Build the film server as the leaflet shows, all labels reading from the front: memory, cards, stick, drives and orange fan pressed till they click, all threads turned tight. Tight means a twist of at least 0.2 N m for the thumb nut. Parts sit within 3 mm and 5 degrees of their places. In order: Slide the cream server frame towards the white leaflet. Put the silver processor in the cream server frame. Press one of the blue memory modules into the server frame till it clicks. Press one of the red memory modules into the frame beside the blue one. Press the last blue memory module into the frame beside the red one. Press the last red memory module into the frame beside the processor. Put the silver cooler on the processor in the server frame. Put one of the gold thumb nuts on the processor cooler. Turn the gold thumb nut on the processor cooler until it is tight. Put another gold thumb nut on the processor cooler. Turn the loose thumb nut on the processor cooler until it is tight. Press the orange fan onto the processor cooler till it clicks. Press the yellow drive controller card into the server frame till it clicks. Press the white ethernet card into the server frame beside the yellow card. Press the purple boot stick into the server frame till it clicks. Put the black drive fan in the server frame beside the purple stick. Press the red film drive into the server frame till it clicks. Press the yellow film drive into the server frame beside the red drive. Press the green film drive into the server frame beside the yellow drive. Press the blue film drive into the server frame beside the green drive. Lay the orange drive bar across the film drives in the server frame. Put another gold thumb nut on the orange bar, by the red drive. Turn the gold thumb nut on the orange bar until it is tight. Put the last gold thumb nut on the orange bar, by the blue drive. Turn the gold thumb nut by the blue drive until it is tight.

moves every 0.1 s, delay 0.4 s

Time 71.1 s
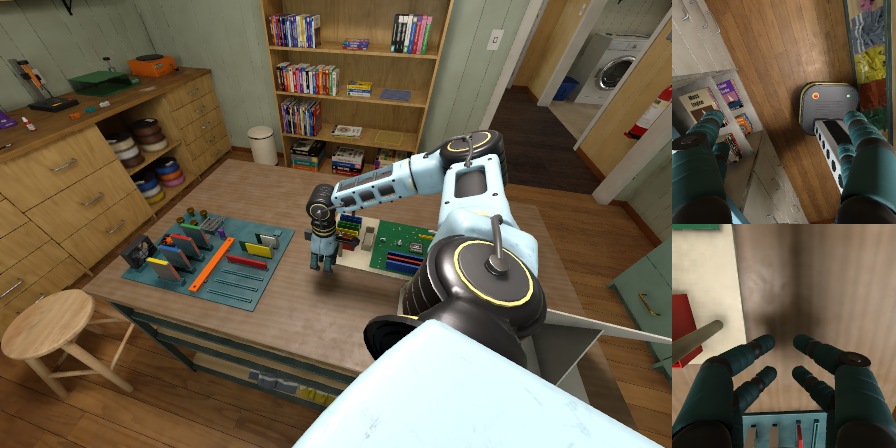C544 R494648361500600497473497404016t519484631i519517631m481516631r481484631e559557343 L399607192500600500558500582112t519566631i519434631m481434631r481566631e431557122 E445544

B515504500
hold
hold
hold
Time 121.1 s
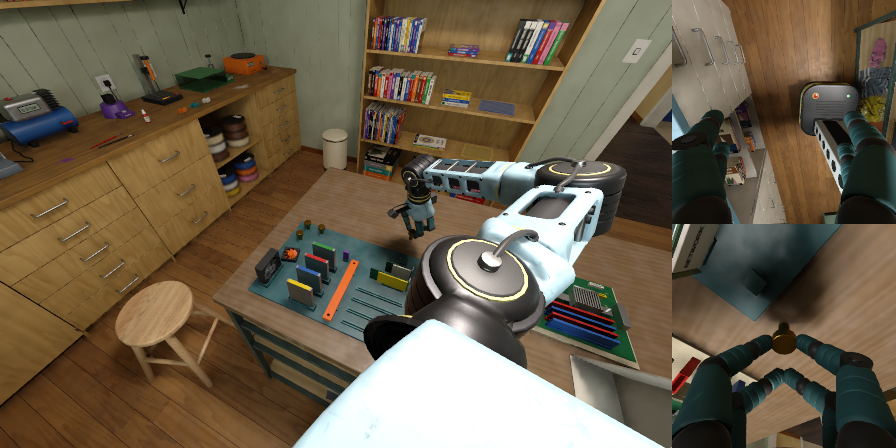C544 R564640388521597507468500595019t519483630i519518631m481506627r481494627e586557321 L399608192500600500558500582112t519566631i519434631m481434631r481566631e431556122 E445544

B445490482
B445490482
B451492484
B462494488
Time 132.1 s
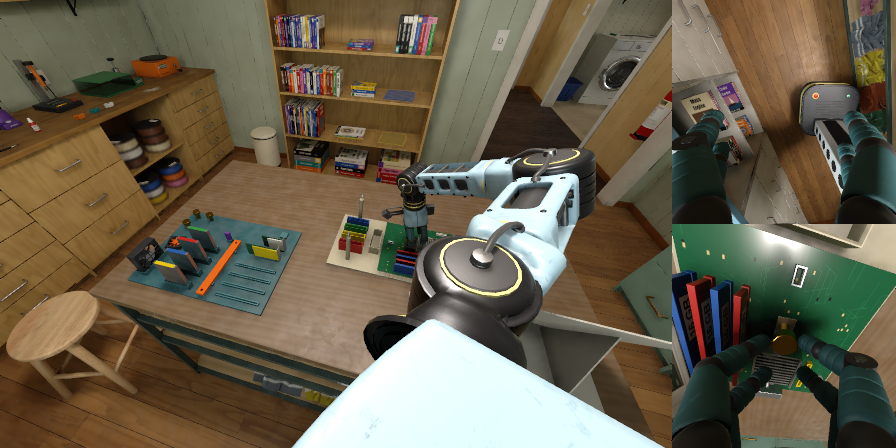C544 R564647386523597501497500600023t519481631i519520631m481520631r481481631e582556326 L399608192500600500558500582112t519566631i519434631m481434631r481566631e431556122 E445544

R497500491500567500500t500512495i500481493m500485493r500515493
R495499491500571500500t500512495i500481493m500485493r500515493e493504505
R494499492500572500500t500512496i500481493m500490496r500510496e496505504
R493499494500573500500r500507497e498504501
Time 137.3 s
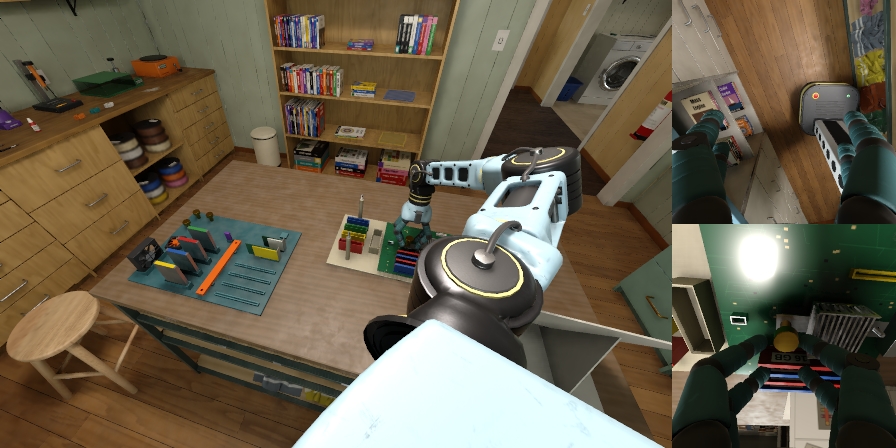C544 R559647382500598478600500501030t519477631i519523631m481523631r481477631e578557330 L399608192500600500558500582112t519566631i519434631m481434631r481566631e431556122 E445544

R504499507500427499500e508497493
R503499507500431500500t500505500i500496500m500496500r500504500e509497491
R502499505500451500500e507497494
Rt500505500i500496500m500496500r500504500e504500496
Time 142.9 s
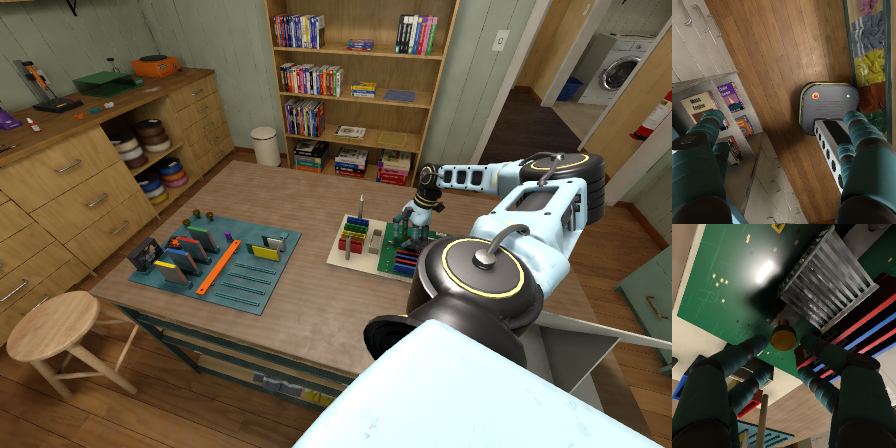C544 R556647384482597487558500418031t518477631i519523631m481522631r481478631e582557326 L399608192500600500558500582112t519566631i519434631m481434631r481566631e431556122 E445544

R509500500500426500500e496499504
R509499502500427500500e499499502
R508499504500427499500e502499498
R507499505500427499500
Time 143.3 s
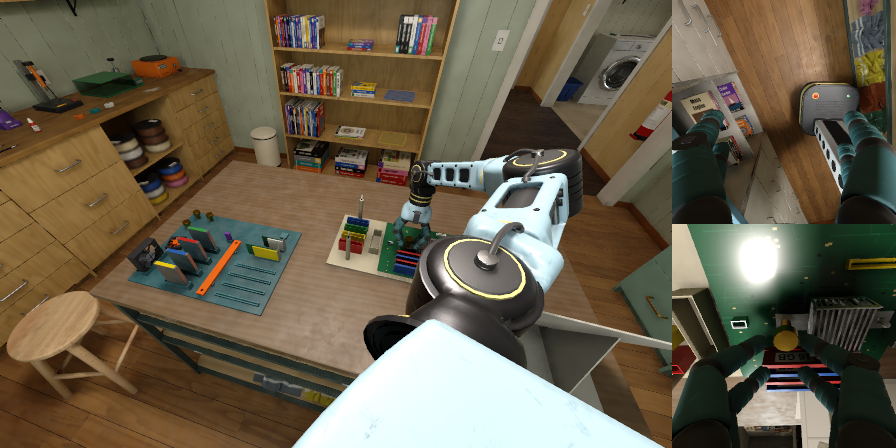C544 R559647382498598478600500490031t518477631i519523631m481522631r481478631e578557329 L399608192500600500558500582112t519566631i519434631m481434631r481566631e431556122 E445544

R506499507500426500500
R504499508499426500500
R502499507499440500500t500509500i500495500m500496500r500504500e507497492
R501499503500464499500e506500493
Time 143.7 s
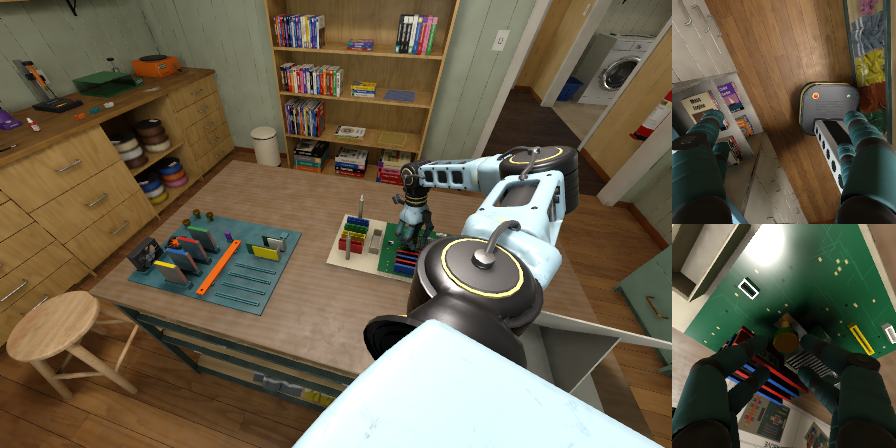C544 R562647383516597484573500569031t518477631i519523631m481522631r481478631e579557329 L399608192500600500558500582112t519566631i519434631m481434631r481566631e431556122 E445544

Rt500504500m500496500r500504500
R500500499500498500500t500499500m500496500r500504500
R500500498500514500500i500501500m500496501r500504501
R500500495500537501500m500496500r500504500
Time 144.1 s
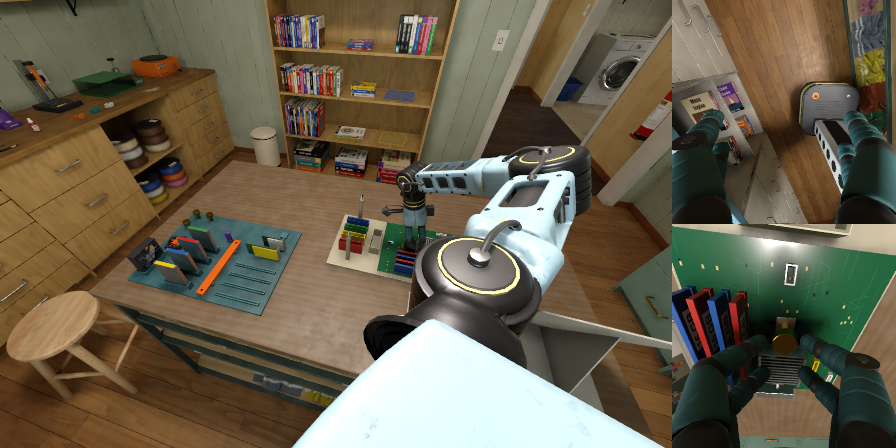C544 R564647386523597499503500600024t518481631i519521631m481521631r481479631e581556327 L399608192500600500558500582112t519566631i519434631m481434631r481566631e431556122 E445544

R499500492500556500500t500506498i500492498m500495498r500506498
R497499491500567500500t500511497i500483495m500488495r500512495
R495499492500571500500t500514495i500478492m500484492r500517492e493504505
R494499493500572500500m500487494r500513494
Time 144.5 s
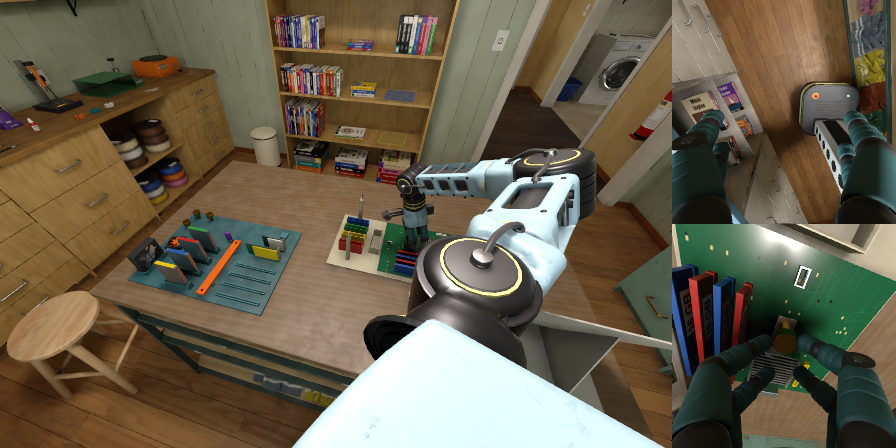C544 R564647386523597499504500600024t518481631i519521631m481516631r481484631e581556327 L399608192500600500558500582112t519566631i519434631m481434631r481566631e431556122 E445544

R493499494500573500500t500513495i500478491
R492499495500572500500
R491499496500572500500
R491499498500572500500e506502494
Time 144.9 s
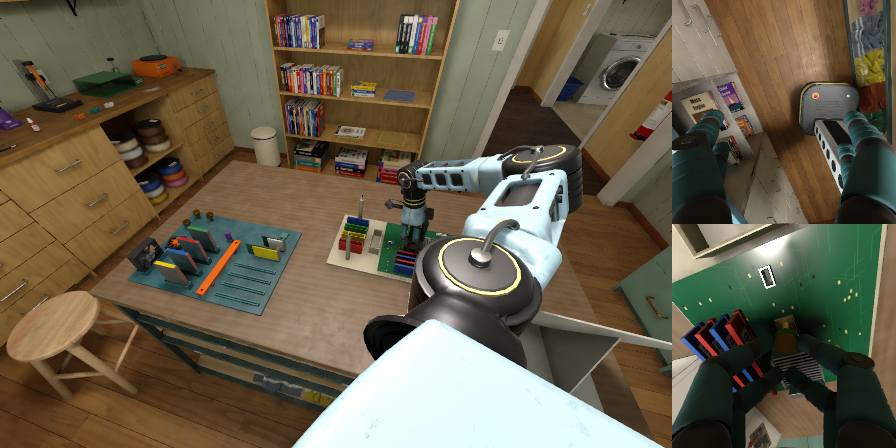C544 R562647383516597484572500570019t518484631i519519631m481506627r481494627e578557330 L399608192500600500558500582112t519566631i519434631m481434631r481566631e431556122 E445544

R491499500500572500500e510501489
R491499501500572500500e512502488
R492499503500572500500
R493499504500573500500
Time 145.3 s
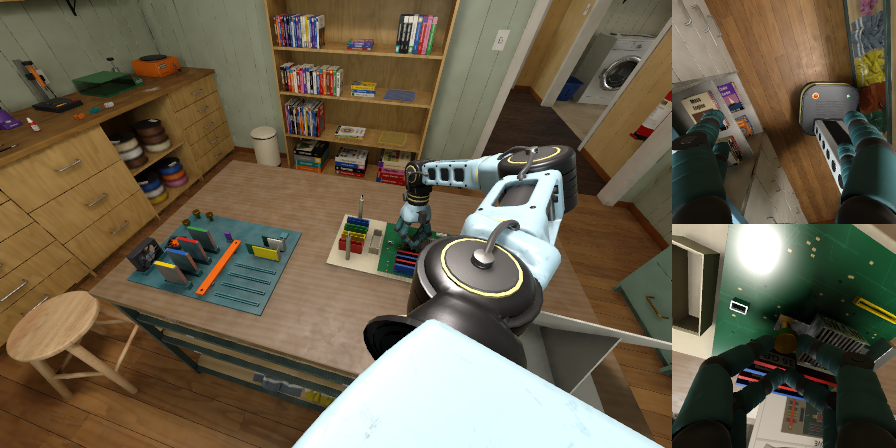C544 R559647382499597478600500493019t518484630i519519631m481506627r481494627e578557329 L399608192500600500558500582112t519566631i519434631m481434631r481566631e431556122 E445544

R495499505501573501500
R496499505501572501500e513494485
R498498506501572501500e512495486
R499499507500572501500e509493488
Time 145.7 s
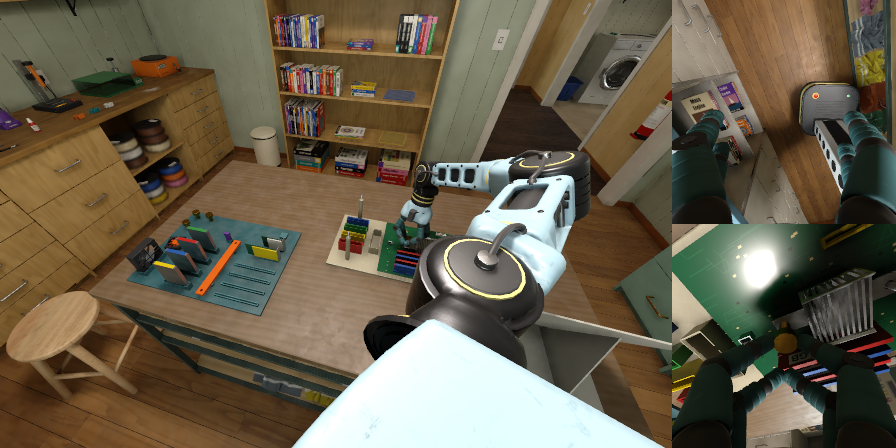C544 R556647384483598486562500421019t519484630i519519631m481506627r481494627e582557325 L399608191500600500558500582112t519566631i519434631m481434631r481566631e431556122 E445544

R501499506500573501500
R502499506501573501500
R504499505501572500500i500481492e499485500
R505499504501572500500e497489503
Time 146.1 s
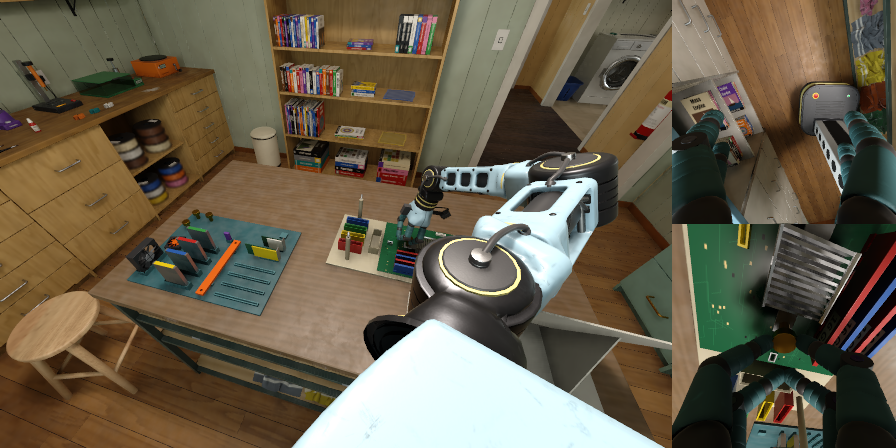C544 R555647387479598504482500402019t519483631i519518631m481506627r481494627e586554321 L398608192500600500558500582112t519566631i519434631m481434631r481566631e431556122 E445544

R505499502501572500500e496492504
R506499501501572501500e494495507
R505498500501561501500t500507498i500490497m500496498r500504498e495498506
R503498499501542500500t501500500i500499500m500501500r500501500
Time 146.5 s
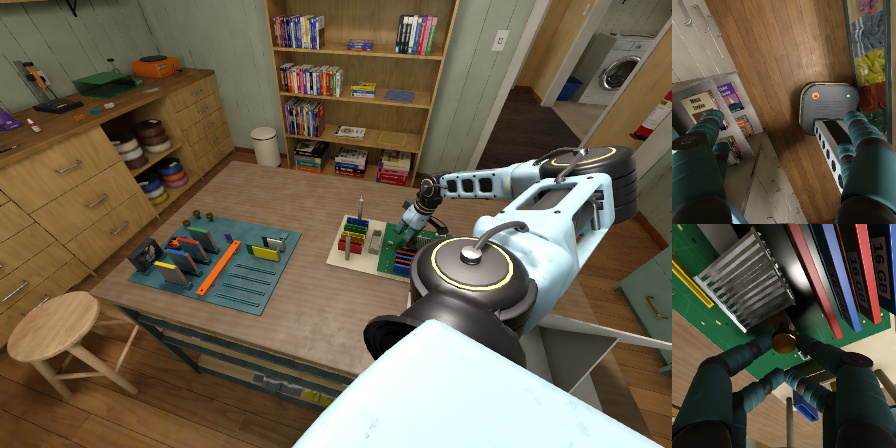C544 R558648390489598519415501448019t518483631i519518631m481506627r481494627e586550321 L399608192500600500558500582112t519566631i519434631m481434631r481566631e431557122 E445544

R501499500501523500500t500498500i500502500m500502500r500498500
Rt500497500i500504500m500504500r500496500
Rt500496499i500506499m500509501r500490501
Rt500496500i500503500m500511503r500488503
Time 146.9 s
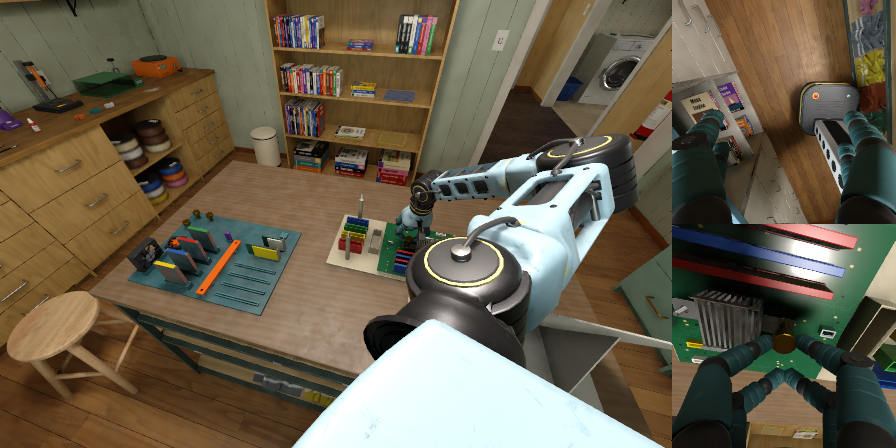C544 R561647390505598521403500522020t518482631i519518631m481506627r481494627e584549323 L399608192500600500558500582112t519566631i519434631m481434631r481566631e431556122 E445544

R500499499t500497500m500510503r500489503
Rt500500501m500507502r500492502
R500499499500496500500t500501500m500505501
R497499499500476500500m500503501r500497501
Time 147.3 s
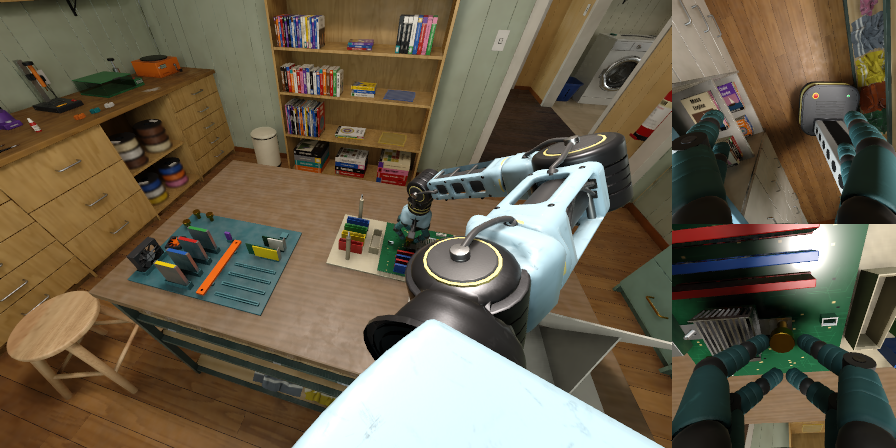C544 R561647390508597521406500535029t519477631i519523631m481513628r481488628e584549323 L399608192500600500558500582112t519566631i519434631m481434631r481566631e431556122 E445544

R494500500500454500500m500502501
R492499499500437500500e506503493
R492499498500430500500
R492499496500427500500
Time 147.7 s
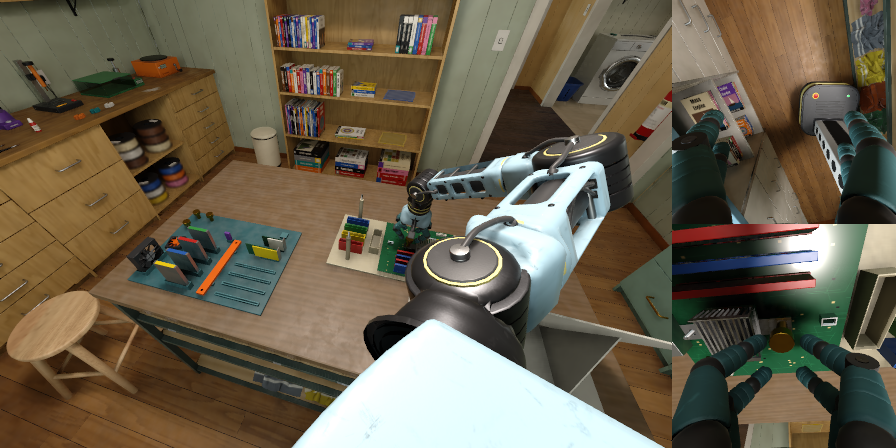C544 R561647390507597521405500533030t519476631i519523631m481521630r481479631e584549323 L399608192500600500558500582112t519566631i519434631m481434631r481566631e431556122 E445544

R493499495501426500500
R493499493501426500500e501513500
R495500492500426500500e499514503
R496499491500426500500e495513508
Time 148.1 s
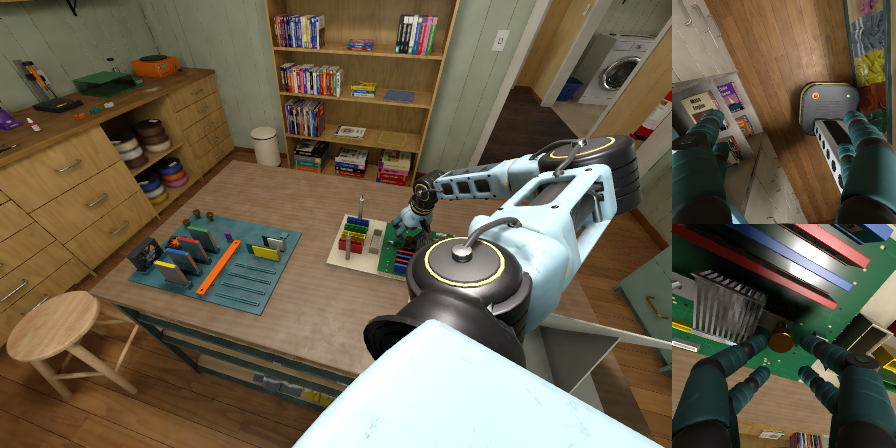C544 R558647390492598520407500464030t519477631i519523631m481523631r481477631e586550321 L399608192500600500558500582112t519566631i519434631m481434631r481566631e431556123 E445544

R498499490500425500500e491512510
R500499490500425500500
R502499490500426500500
R505499491500426500500
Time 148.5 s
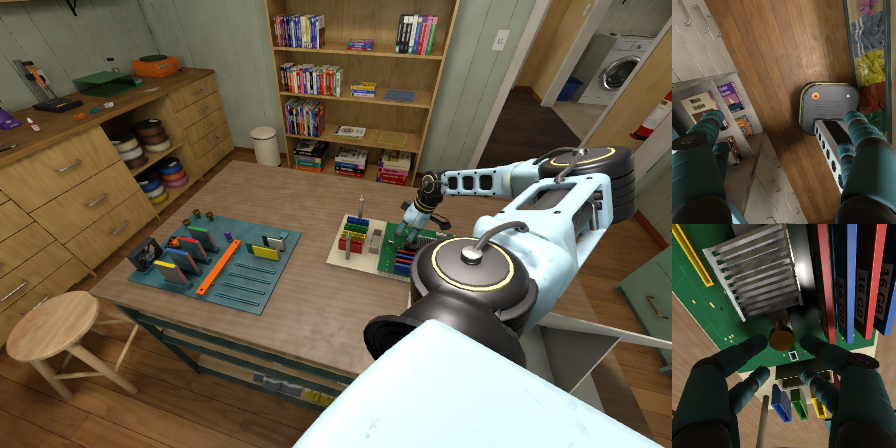C544 R555647388480598508465500406030t519477631i519523631m481523631r481477631e586554321 L399607192500600500558500582112t519566631i519434631m481434631r481566631e431556122 E445544

R506500492500426500500
R508500494499426500500
R509499495499426500500e489503510
R509499497499427500500e492503506
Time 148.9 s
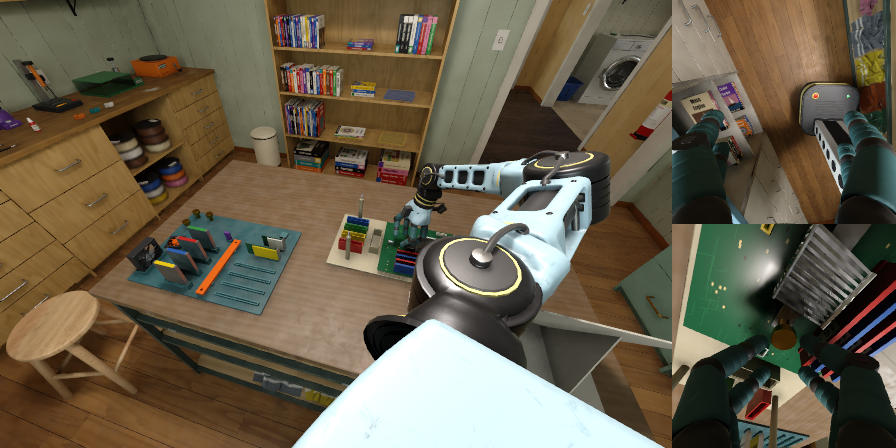C544 R555646384481598489548500412030t519477631i519523631m481523631r481477631e582556326 L399607192500600500558500582112t519566631i519434631m481434631r481566631e431556122 E445544

R509499499500427500500e496502504
R509499501500427500500e498500502
R509499503500426500500e501499499
R508499505500426500500
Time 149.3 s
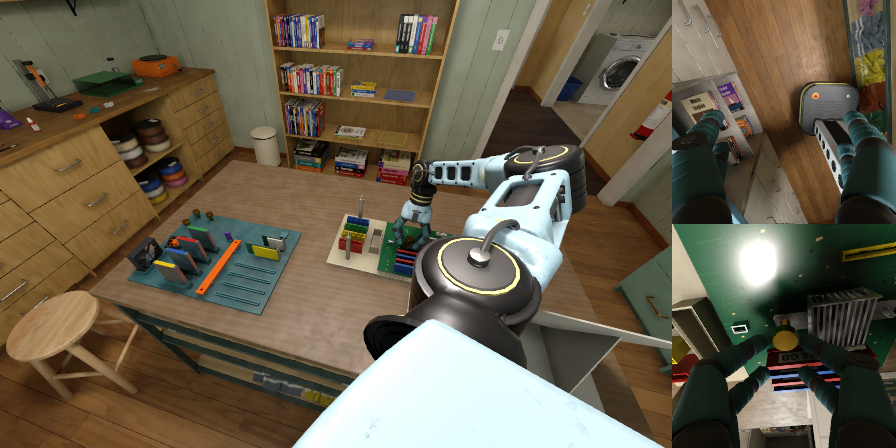C544 R559646382496597478598500479030t519477631i519523631m481523631r481477631e579556329 L399607192500600500558500582112t519566631i519434631m481434631r481566631e431556122 E445544

R507499506500426500500
R505499507500427500500
R503499507500431499500t500505500i500495500m500495500r500505500e508499491
R501499505500451499500
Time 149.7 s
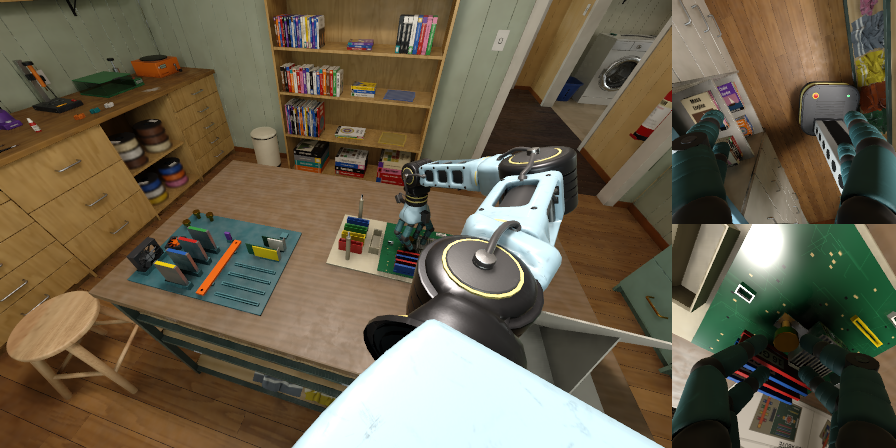C544 R562647383514597482580500560030t519477631i519523631m481523631r481477631e578557329 L399608192500600500558500582112t519566631i519434631m481434631r481566631e431556122 E445544

R500499503500475500500t500505500i500495500m500495500r500505500
R500500500500493500500t500505500i500501500m500495500r500505500
R500500499500504500500t500502499i500496499m500496499r500504499
R500500496500525500500t500506497i500489496m500491496r500509496
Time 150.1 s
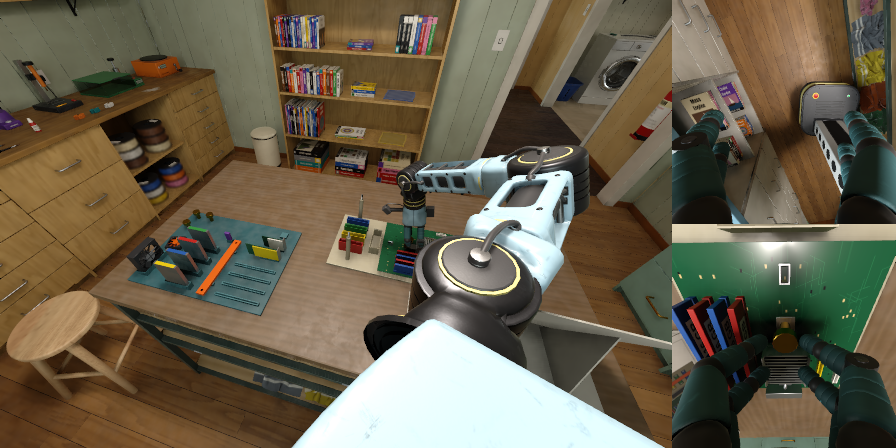C544 R564647386523597498510500600026t519479631i519521631m481521631r481479631e581556327 L399608192500600500558500582112t519566631i519434631m481434631r481566631e431556122 E445544

R499500494500547500500t500510496i500482494m500486494r500514494
R498499492500563500500t500510496i500482493m500487494r500513494
R496499491501570500500t500511496i500480492m500490495r500510495
R494499491501572500500m500493497r500507497e495504504
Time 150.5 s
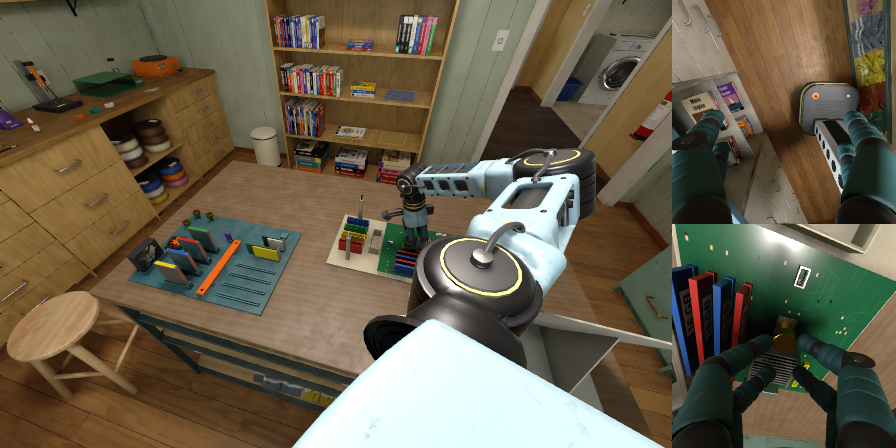C544 R564647386523597500500500600022t519482631i519520631m481515631r481485631e581556327 L399608192500600500558500582112t519566631i519434631m481434631r481566631e431556123 E445544

R493499492500572500500e497504502
R492499494500572500500e500504499
R491499495500572500500
R491499497500572500500
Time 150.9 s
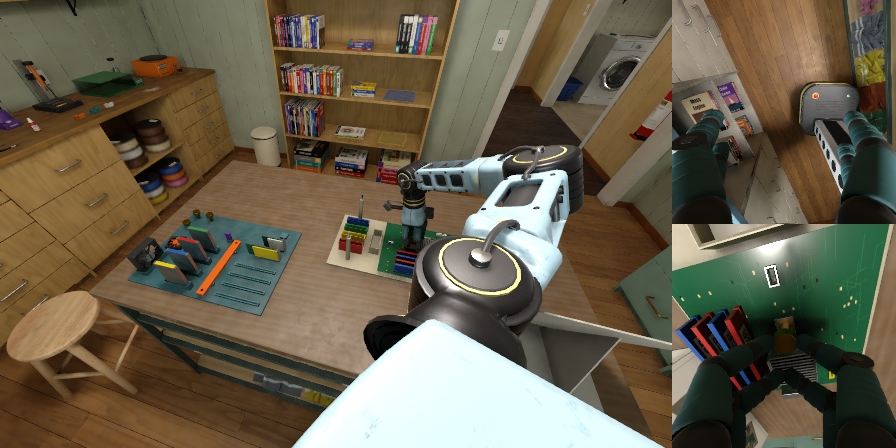C544 R563647384517597486565499576019t518484630i519519631m481506627r481494627e578556329 L399608192500600500558500582112t519566631i519434631m481434631r481566631e431556122 E445544

R491499498500573501500
R491499500500573501500e510500490
R491499501500572501500e513500486
R492499503500572500500e513499486
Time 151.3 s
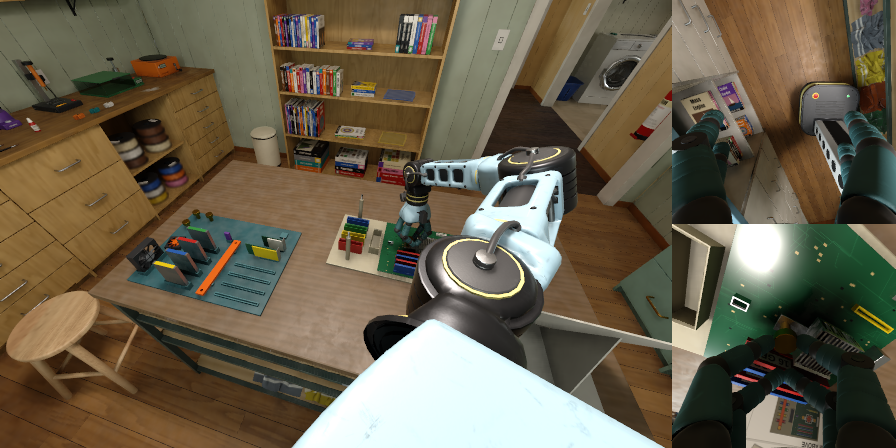C544 R559647382501598478600499503019t519484630i519519631m481506627r481494627e578557329 L399608192500600500558500582112t519566631i519434631m481434631r481566631e431556122 E445544

R493499504500572500500e513498486
R494499505500572501500
R496499506501572501500
R498499507501573501500
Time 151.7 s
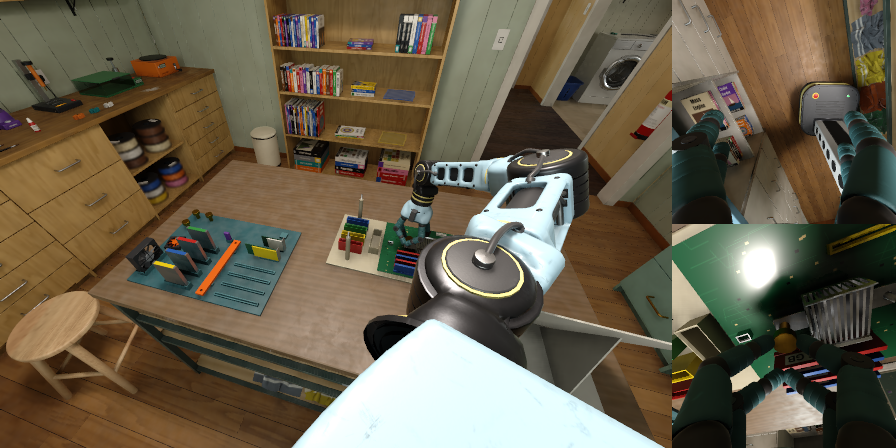C544 R556647383484598485569500427019t519484630i519519631m481506627r481494627e582557325 L398608191500600500558500582112t519566631i519434631m481434631r481566631e431556122 E445544

R499499507501573501500e507489491
R501498507501573501500e504488494
R502499506501572501500e501489498
R504499505501572501500e498489502
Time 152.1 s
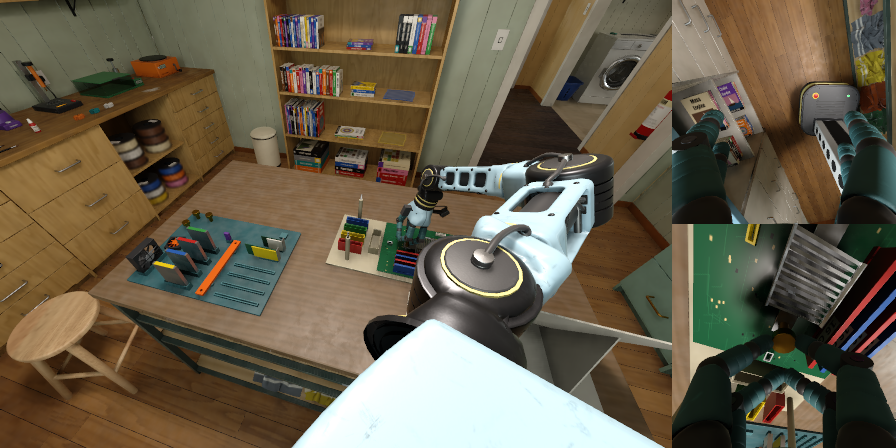C544 R555647387479598502492500400019t519483630i519518630m481506627r481494627e585554321 L398608191500600500558500582112t519566631i519434631m481434631r481566631e431556122 E445544

R505499504501572501500e497491503
R506499502501572500500
R506499501501569500500t500509497i500487495m500495498r500505498
R504499500501552500500t500503499i500496498m500498499r500502499
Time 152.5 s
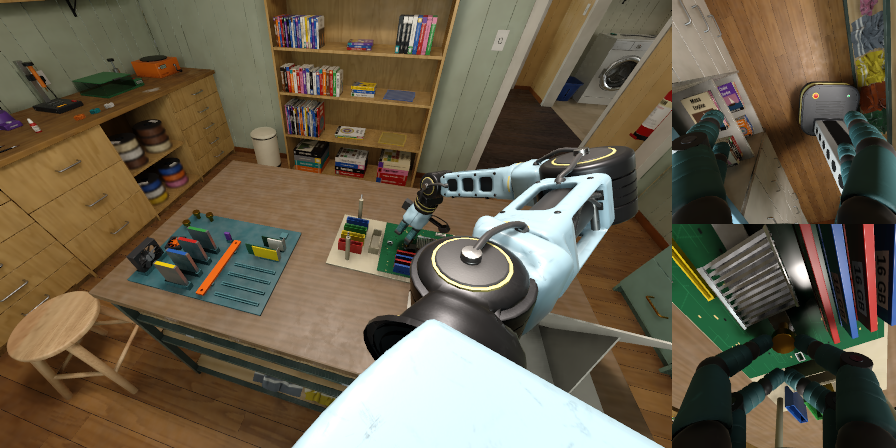C544 R557647389487598518420500440019t519482630i519517630m481506627r481494627e586550320 L399608192500600500558500582112t519566631i519434631m481434631r481566631e431557123 E445544

R502499500501532500500t500499500i500501500m500501500r500499500
R501499500501515500500t500497500i500503500m500503500r500497500
R500499500t500496500i500505500m500504500r500496500
Ri500504500
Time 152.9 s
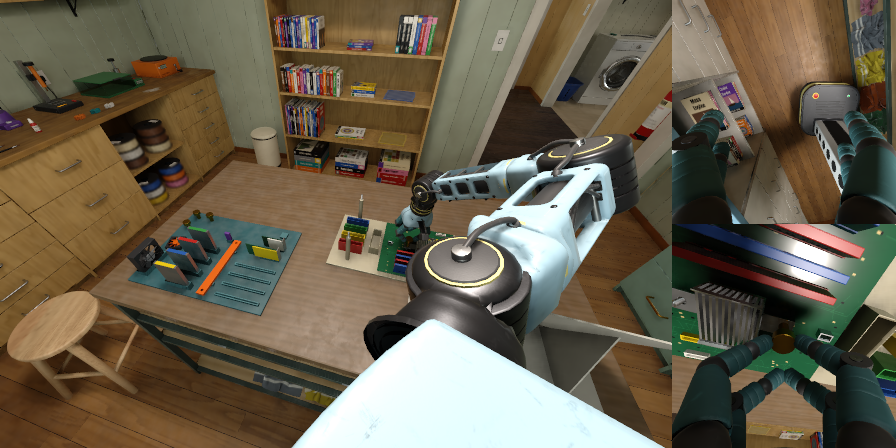C544 R560647390504598522401501517019t519482630i519517630m481506627r481494627e584549323 L399608192500600500558500582112t519566631i519434631m481434631r481566631e431556123 E445544

Ri500501500
Rt500501500i500501500m500508502r500492502
Rt500501500m500510503r500490503
R499499499499488500500i500500501
